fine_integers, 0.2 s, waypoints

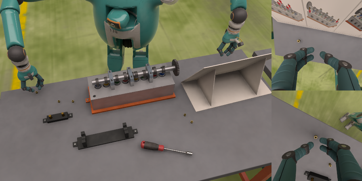R 505 -401 49, -1 0 -100, -76 65 0, 15, tips 0 -17 145, 12 15 146, -12 15 146. L 192 570 92, 1 0 -100, 49 -87 1, 15, tips 0 17 145, 12 -15 146, -12 -15 146. Base. Camera 1212 206 991, -62 -8 -78, -11 99 -1
50492,-40082,4855,13063,-28518,-25,1498,0,-1675,14485,1152,1545,14601,-1152,1522,14605,19224,56994,9161,30361,7869,61,1455,0,1672,14456,1152,-1474,14605,-1151,-1511,14591,0,0,0

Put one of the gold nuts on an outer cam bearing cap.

50533,-40023,4574,13054,-28546,20,1636,0,-1751,14573,1152,1641,14683,-1151,1619,14687,17491,61023,7195,29419,10968,14,1627,0,1660,14491,1152,-1660,14687,-1151,-1602,14673,10,14,-2
